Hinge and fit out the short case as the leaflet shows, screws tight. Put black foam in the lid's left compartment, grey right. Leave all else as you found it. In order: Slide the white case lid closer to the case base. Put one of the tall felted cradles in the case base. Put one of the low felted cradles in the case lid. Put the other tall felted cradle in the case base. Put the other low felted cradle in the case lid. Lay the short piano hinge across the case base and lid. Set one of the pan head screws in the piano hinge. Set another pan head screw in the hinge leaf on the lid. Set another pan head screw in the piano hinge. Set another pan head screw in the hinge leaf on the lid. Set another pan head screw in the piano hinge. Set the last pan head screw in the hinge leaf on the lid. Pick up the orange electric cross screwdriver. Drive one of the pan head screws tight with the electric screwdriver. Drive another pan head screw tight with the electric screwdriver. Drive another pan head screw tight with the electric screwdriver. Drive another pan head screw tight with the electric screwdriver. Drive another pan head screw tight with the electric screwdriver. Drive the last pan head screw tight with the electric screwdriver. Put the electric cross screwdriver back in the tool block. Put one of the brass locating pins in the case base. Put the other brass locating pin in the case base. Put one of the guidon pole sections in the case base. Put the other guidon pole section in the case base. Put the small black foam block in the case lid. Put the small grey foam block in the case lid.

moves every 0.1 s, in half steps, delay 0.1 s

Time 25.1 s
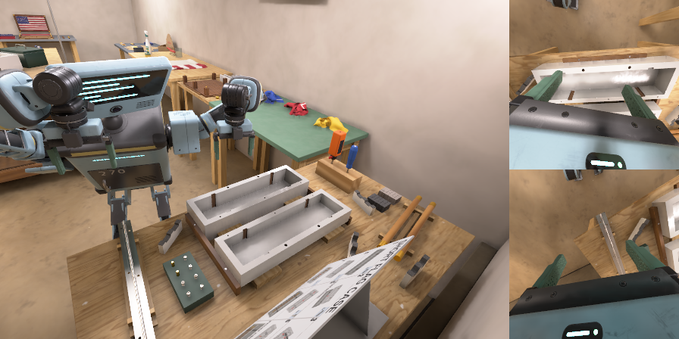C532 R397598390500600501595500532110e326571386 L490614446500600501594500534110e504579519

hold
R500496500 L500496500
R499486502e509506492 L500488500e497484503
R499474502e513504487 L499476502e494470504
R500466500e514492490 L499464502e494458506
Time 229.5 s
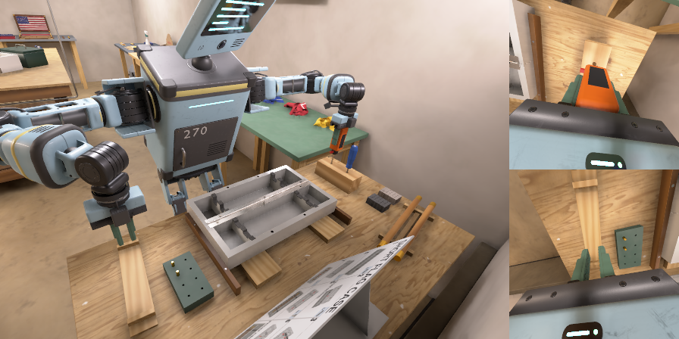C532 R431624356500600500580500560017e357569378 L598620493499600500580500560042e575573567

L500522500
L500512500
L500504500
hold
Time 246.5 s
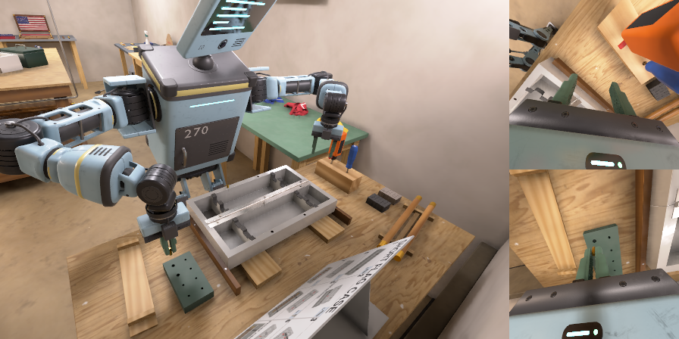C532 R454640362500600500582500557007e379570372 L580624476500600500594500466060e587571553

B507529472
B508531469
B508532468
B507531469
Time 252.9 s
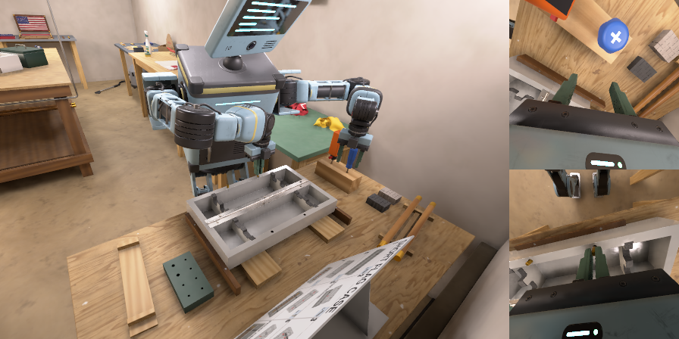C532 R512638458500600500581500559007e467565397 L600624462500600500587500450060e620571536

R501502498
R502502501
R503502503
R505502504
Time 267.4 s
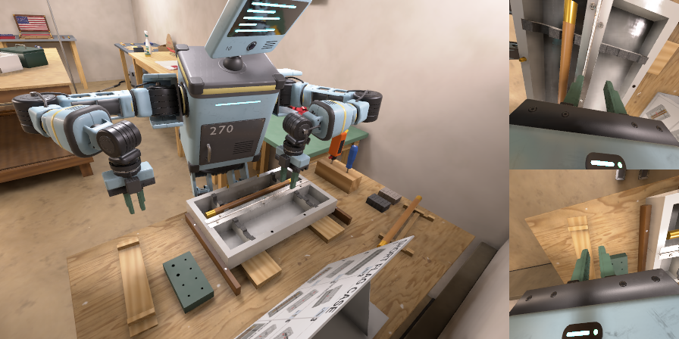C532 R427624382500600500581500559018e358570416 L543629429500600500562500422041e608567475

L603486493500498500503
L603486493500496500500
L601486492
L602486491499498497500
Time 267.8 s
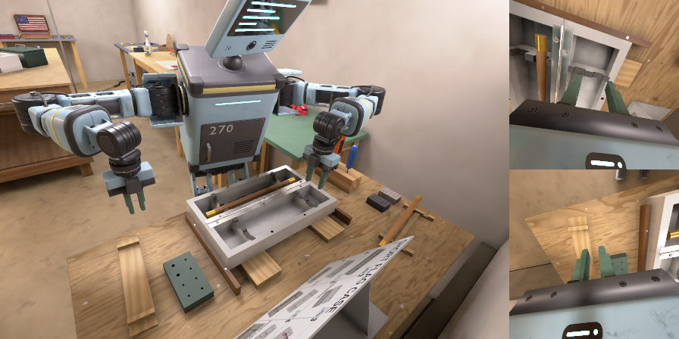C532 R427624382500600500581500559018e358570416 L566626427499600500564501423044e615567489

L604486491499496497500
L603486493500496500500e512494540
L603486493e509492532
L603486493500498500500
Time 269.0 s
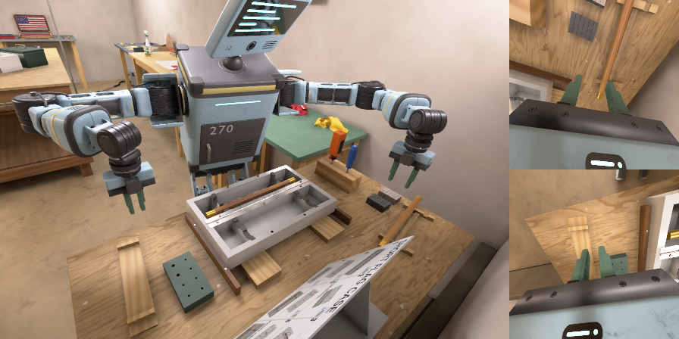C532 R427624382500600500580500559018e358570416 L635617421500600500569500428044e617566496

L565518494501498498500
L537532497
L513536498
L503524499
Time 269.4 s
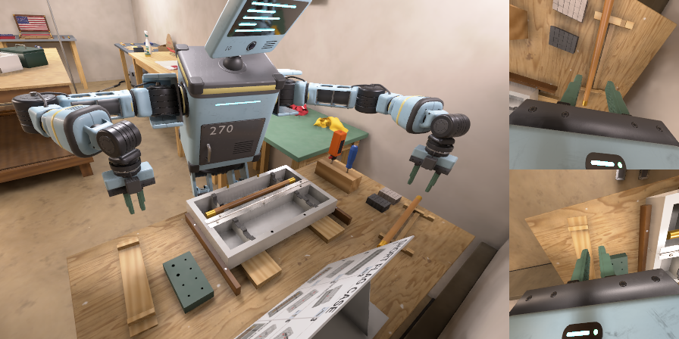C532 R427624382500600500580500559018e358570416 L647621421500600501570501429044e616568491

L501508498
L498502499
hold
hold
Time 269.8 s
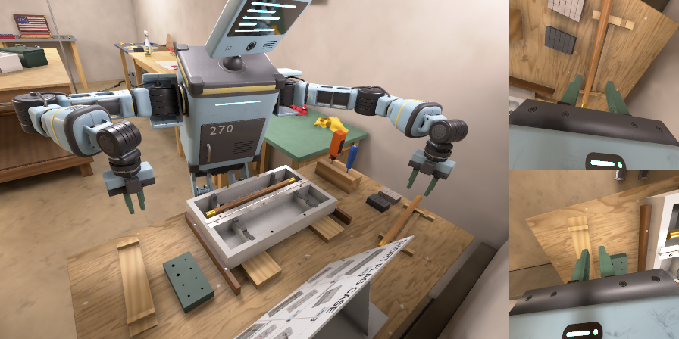C532 R427624382500600500581500559018e358570416 L647624420500600500570500429044e616569492

hold
L498528499
L497556497
L497572497e499524496
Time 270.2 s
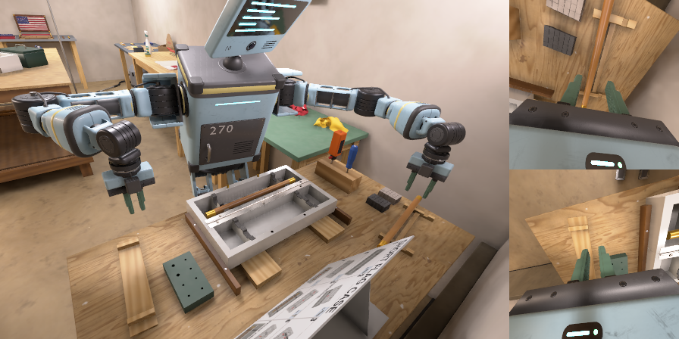C532 R427624382500600500581500559018e358570416 L646630420500600501570500429044e616572491

L496574494500500500497e497524497
L495578496500500500497e496530492
L495578496e494534492
L497570497e494530492
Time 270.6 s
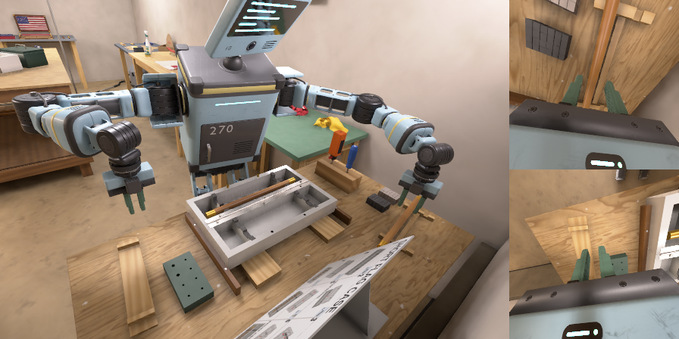C532 R427624382500600500581500559018e358570416 L645646419500600501570500429041e615578490

L498564499e494528492
L500544500
L501526498
L501510498
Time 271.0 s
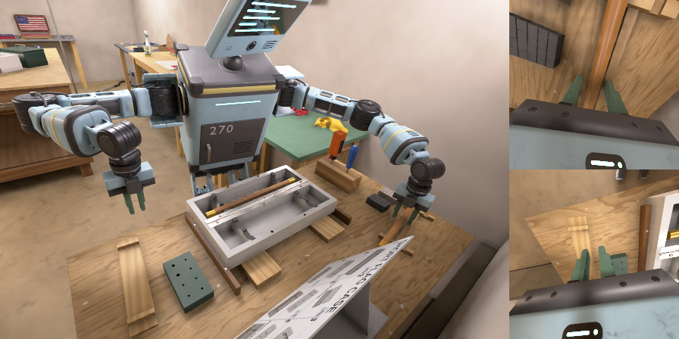C532 R427624382500600500580500559018e358570416 L645657419500600501570500429041e614583488

hold
hold
L500500500500500500460
hold
hold
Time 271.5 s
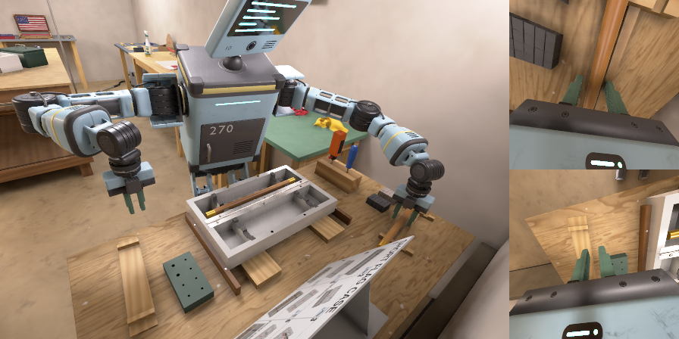C532 R427624382500600500581500559018e358570416 L645657419500600501570500429030e614583488

hold
hold
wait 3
L499472502
L495448503
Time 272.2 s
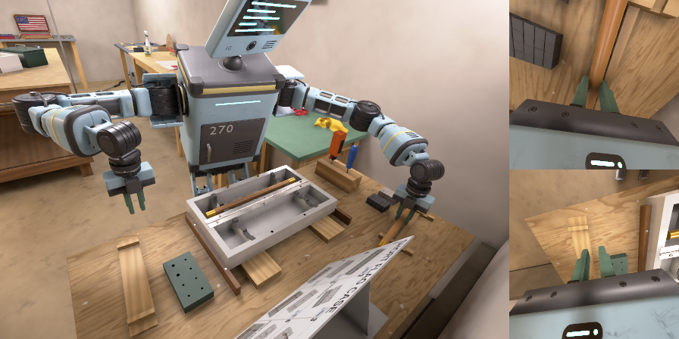C532 R427624382500600500581500559018e358570416 L645657419500600501570501429021e615582488

L475442505
L451452508
L425464510499502502500
L405476514499504502500e512480540
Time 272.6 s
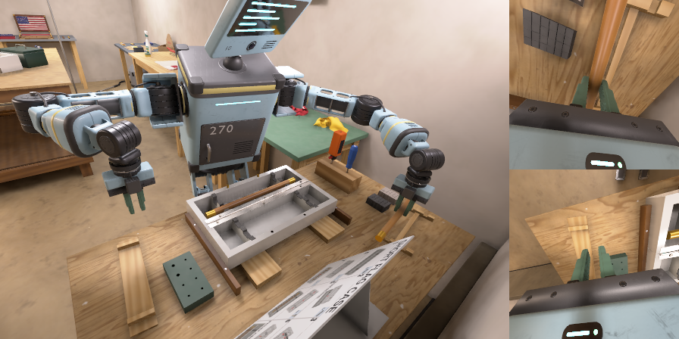C532 R427624382500600500581500559018e358570416 L637645420501600500570500429021e618577495

L396482515e509482532
L392484516502504501500e505488523
L392486516e503492511
L392490516501504503500e502494507
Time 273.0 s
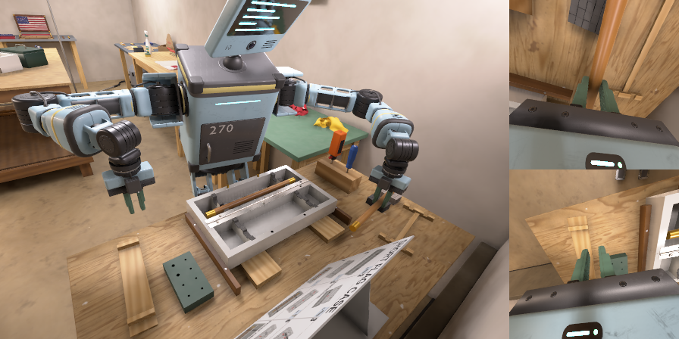C532 R427624382500600500581500559018e358570416 L615641424501600500568499427021e619574501

L395486515e500492500
L394488516502502501500
L395486515502504501500
L395486515
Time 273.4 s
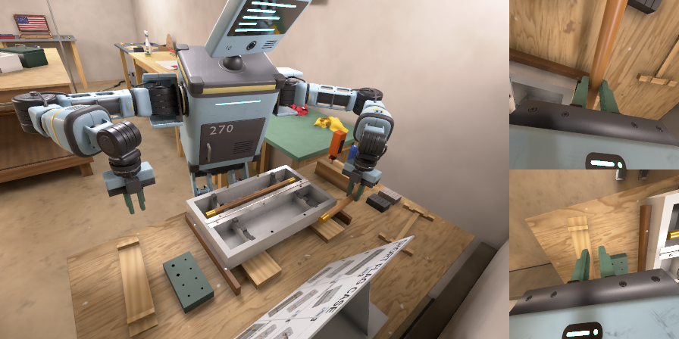C532 R427624382500600500581500559018e358570416 L592638428501600500567500425021e619573499

L395486515499504502500
L395486515500504500500e486490458
L395488515502504501500e481488448
L395486515e477490442
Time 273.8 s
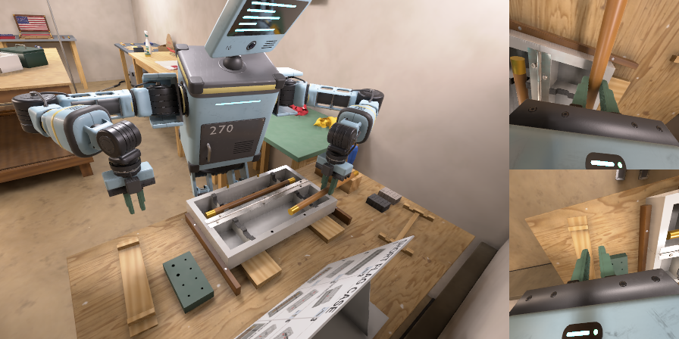C532 R427624382500600500580500559018e358570416 L568635431501600500564499424021e616571490

L395486515500504500500e473492439
L395486515e467492433
L395486515e460492428
L396486515501504503500e452492428
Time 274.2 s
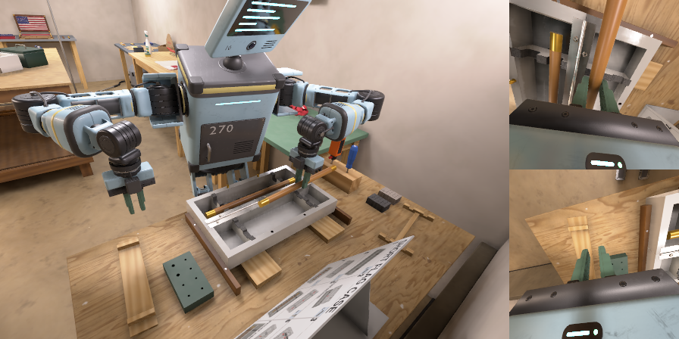C532 R427624382500600500581500559018e358570416 L545632434501600500563499422021e608569475

L396486515e445490428
L395486515500504500500
L395488515
L397490513500504500500
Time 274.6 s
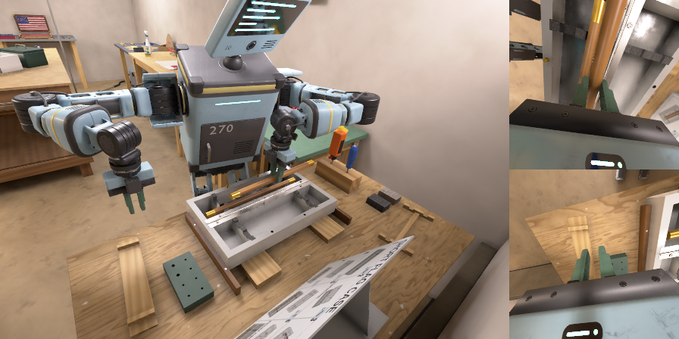C532 R427624382500600500581500559018e358570416 L522629438500600500561500421021e593567458

L412502512
L432518510
L463530505
L487534500
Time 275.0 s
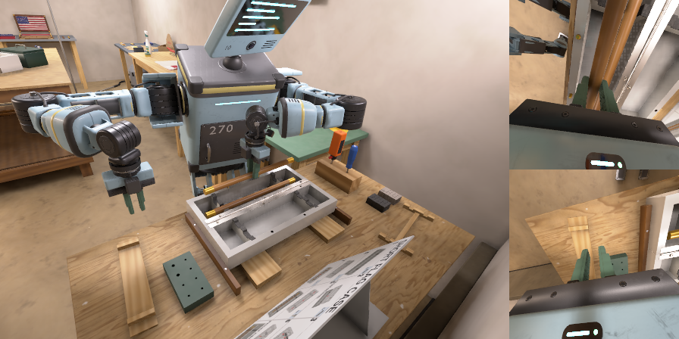C532 R427624382500600500581500559018e358570416 L504631440500600500560500420021e581570449

L500524500
L500510500500502500500
hold
L500500500
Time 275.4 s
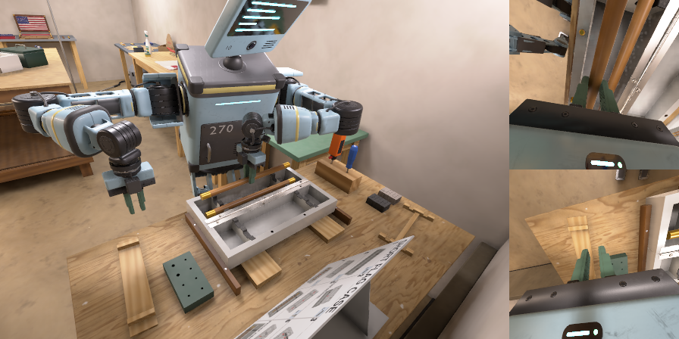C532 R427624382500600500580500559018e358570416 L504635440500600500559500419021e580572448

hold
hold
hold
L500514500497500501500
L498530499497500503500e506514502
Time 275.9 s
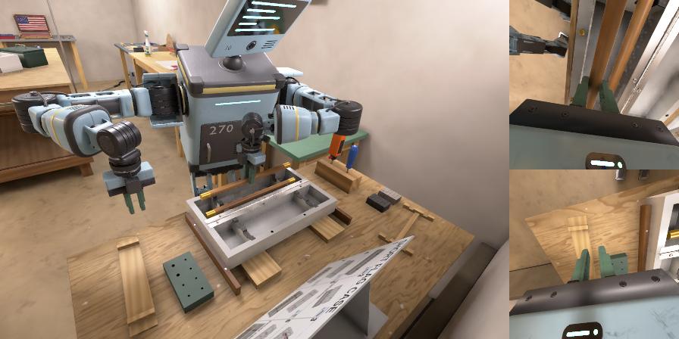C532 R427624382500600500581500559018e358570416 L504636440500600500559500419021e581572448

L500540500e504518501
L500538500499500502500
L500528500
L500518500
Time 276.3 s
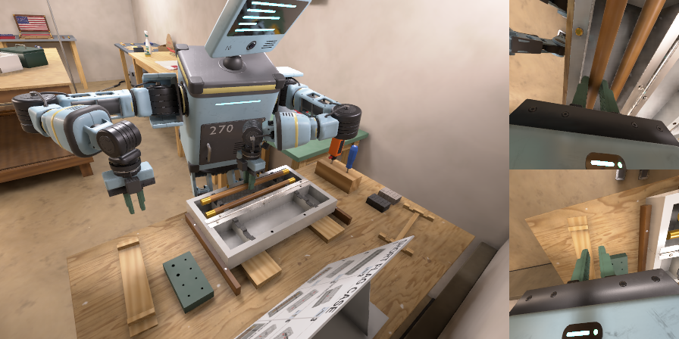C532 R427624382500600500581500559018e358570416 L504644441498600499559500419021e581577449

hold
L500502500
hold
hold
L500500500500502500510
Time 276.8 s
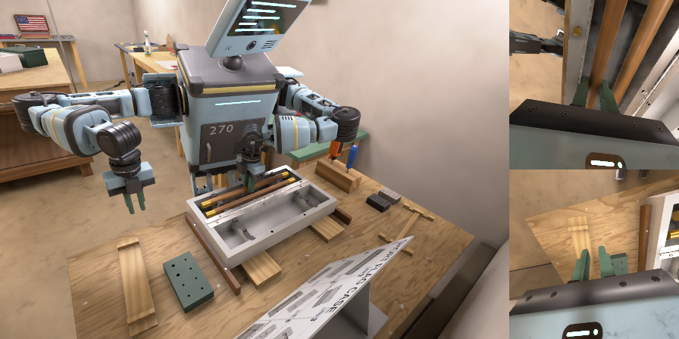C532 R427624382500600500581500559018e358570416 L504646440498600499559500419021e581577449

L500500500500502500507
hold
hold
hold
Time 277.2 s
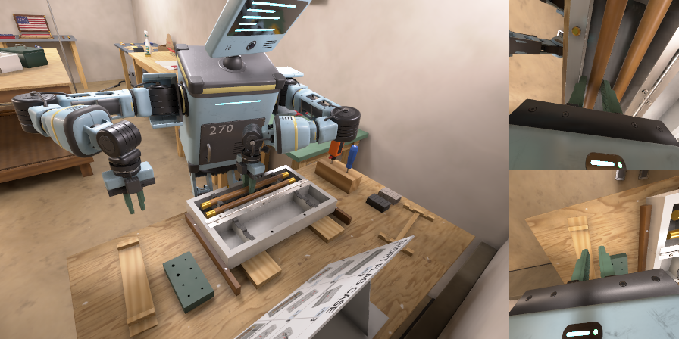C532 R427624382500600500581500559018e358570416 L504646440498600499558500419028e581577449

hold
L500494500
L500472500
L502450501
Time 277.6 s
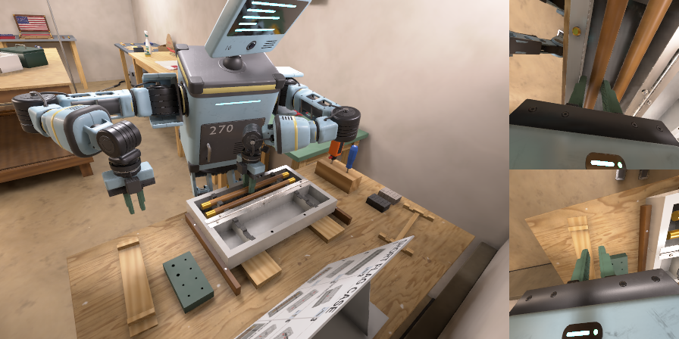C532 R427624382500600500581500559018e358570416 L504645440498600499558500419028e581576449

L514446502
L535454503500500500512
L564470504
L591484504500500500514
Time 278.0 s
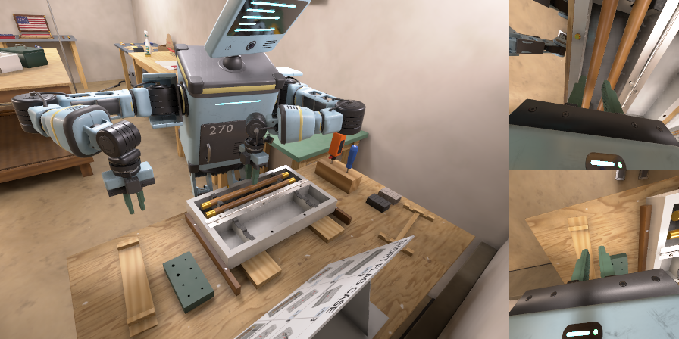C532 R427624382500600500581500559018e358570416 L509634441498600498558500419040e589570454

L605496506e584490579
L607502507500502500512e579492588
L608502505
L608502505501500498512
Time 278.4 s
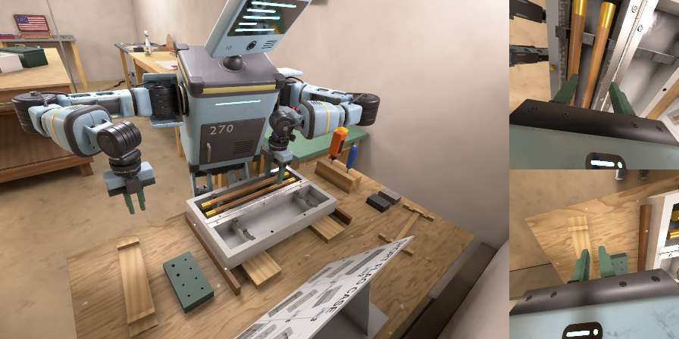C532 R427624382500600500580500559018e358570416 L532633442498600498558500418064e607569473

L608504505
L608504505500500500512
L608504505500502500500
L608502505e527498586
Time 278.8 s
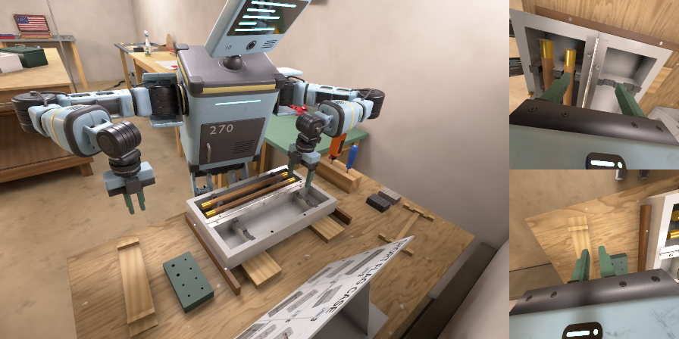C532 R427624382500600500581500559018e358570416 L556634442498600499558500418088e617571495

L608502505e519496579
L608502505
L608502505
L608504505501502498500
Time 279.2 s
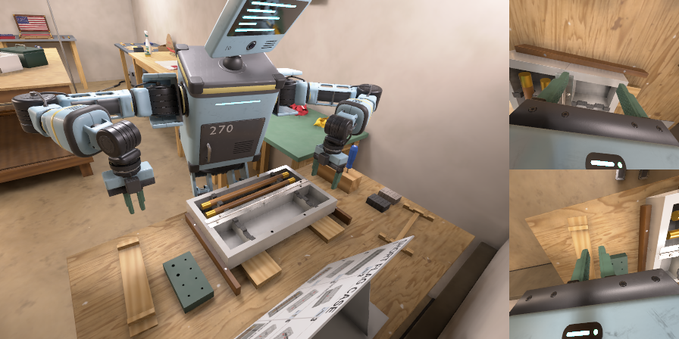C532 R427624382500600500581500559018e358570416 L580634444498600499557500418088e621571512

L608502503
L608502503
L608504505
L608504505e500496521
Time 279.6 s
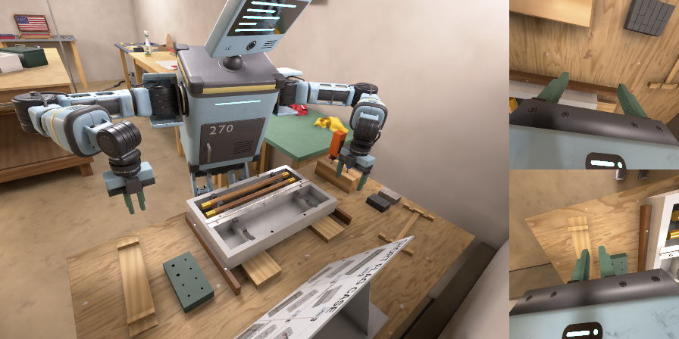C532 R427624382500600500581500559018e358570416 L604635444499600500556500417088e621573521

L608504505499502497500
L606506504
L591518504
L573528502
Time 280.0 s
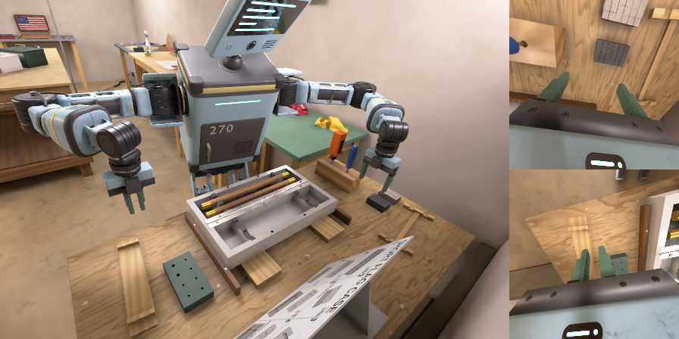C532 R427624382500600500581500559018e358570416 L627637446499600500556500417088e621573522

L542536499
L515538499
L503526499
L500510500
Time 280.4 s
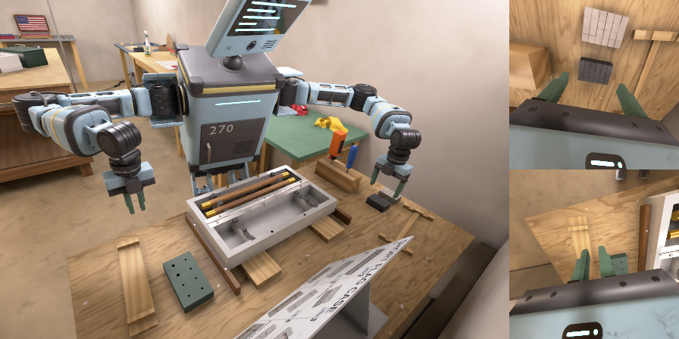C532 R427624382500600500581500559018e358570416 L635644446499600500556500417088e621575521

hold
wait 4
L498500499
hold
hold
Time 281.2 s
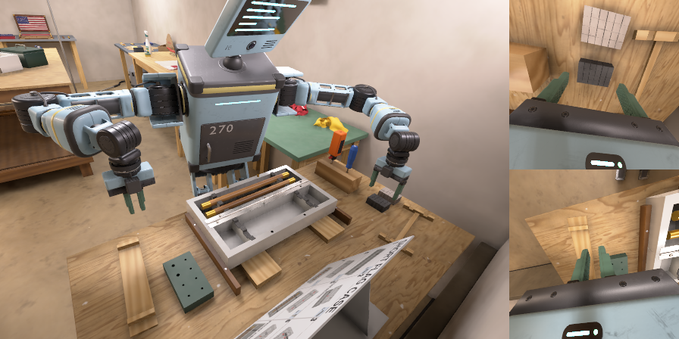C532 R427624382500600500581500559018e358570416 L635645446500600499556500417088e621575521

hold
L498520499500496500495
L497540497502492501500
L499546497502492501500
L501538498e500504494
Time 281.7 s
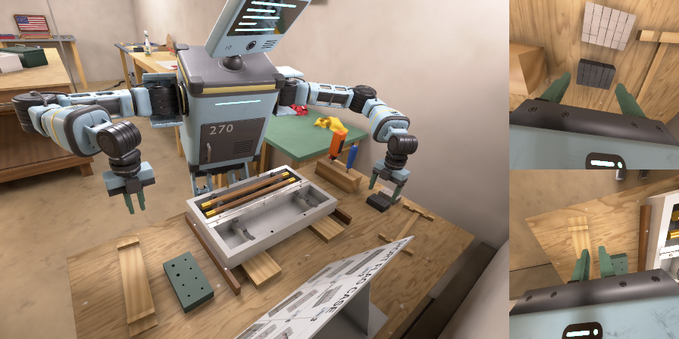C532 R427624382500600500581500559018e358570416 L634650445500600500559500419083e621577519

L500528500
L500518500
L500508500
hold
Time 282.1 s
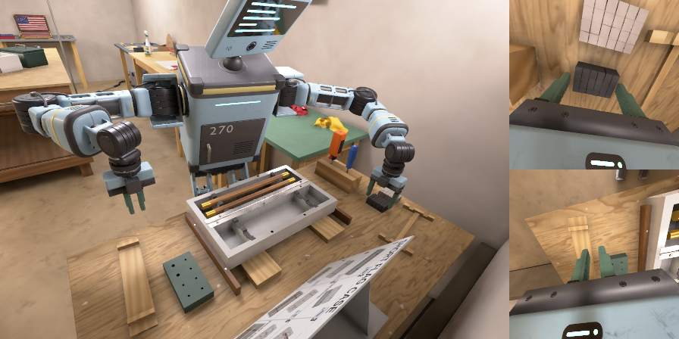C532 R427624382500600500580500559018e358570416 L634656445500600500560500420083e621578518

hold
L500500500500500500480
hold
hold
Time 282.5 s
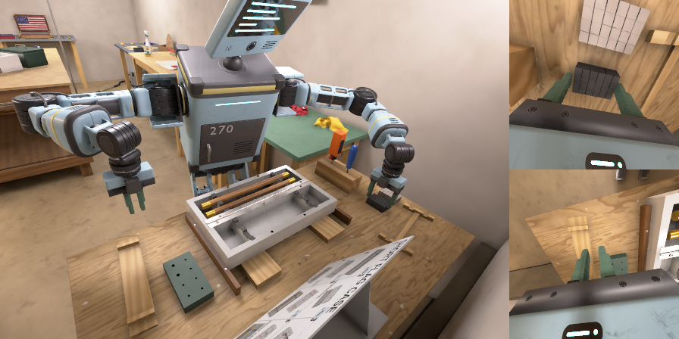C532 R427624382500600500581500559018e358570416 L634656445500600500559500420065e621578518

hold
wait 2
L497474501
L492448499
L468442494
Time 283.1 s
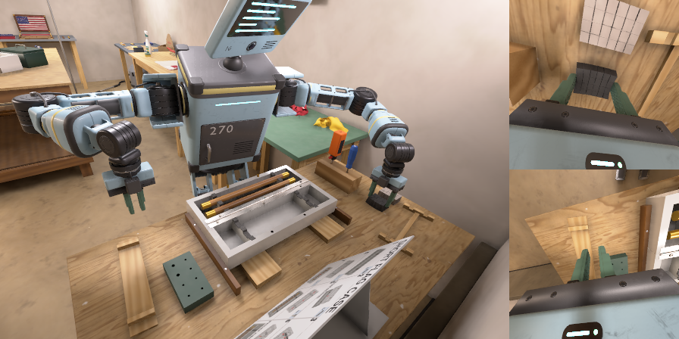C532 R427624382500600500581500559018e358570416 L634652445500600500559500420064e621576519

L442450492
L418456486
L407464483e500484487
L399468482
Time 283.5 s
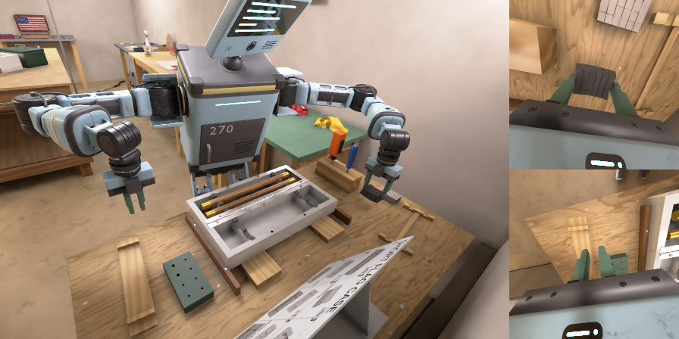C532 R427624382500600500581500559018e358570416 L620641443500600500560500420064e621573519

L399470482
L398472484502502501500
L399470482
L399470482e494482448
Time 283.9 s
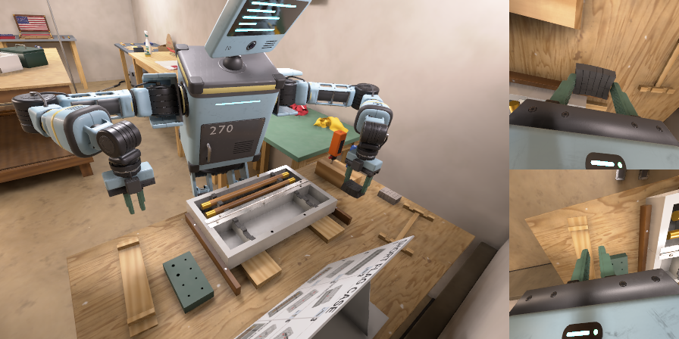C532 R427624382500600500581500559018e358570416 L598635439500600500559500419064e621571511

L399470482e491478443
L399470482
L400476483
L414492485
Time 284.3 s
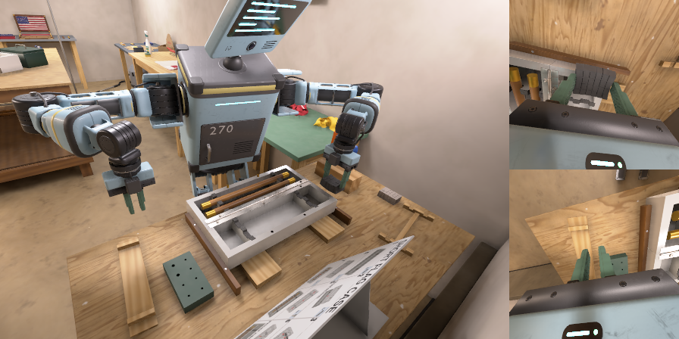C532 R427624382500600500581500559018e358570416 L575628435500600500559500419064e618567498

L436508490
L466524493
L489534496
L498526499500500500500
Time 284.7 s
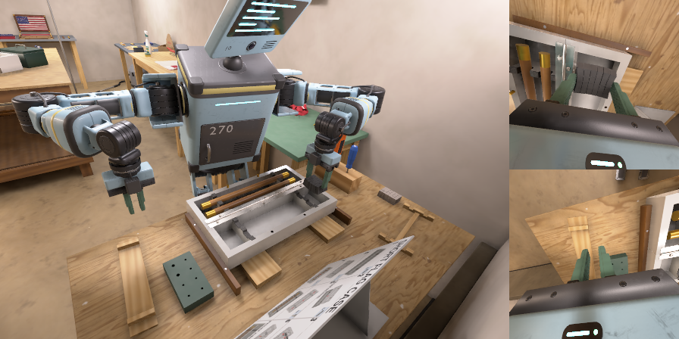C532 R427624382500600500580500559018e358570416 L563631433500600500559500419064e616569490

L500510500
hold
hold
hold
L502514501e500500500
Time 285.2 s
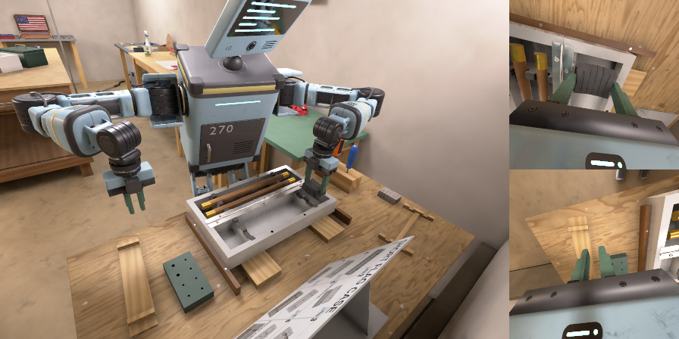C532 R427624382500600500581500559018e358570416 L563633433500600500559500419064e616570490

L503528499e499506497
L503540499e499516497
L501546498e499520496
L500548500
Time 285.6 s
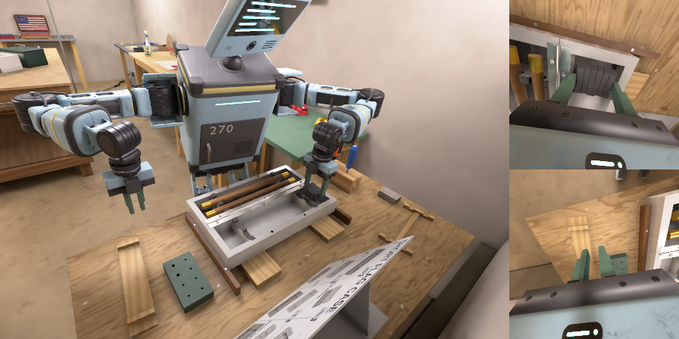C532 R427624382500600500581500559018e358570416 L564640433500600500559500419064e616573490

L500544500
L500530500
L500518500
hold
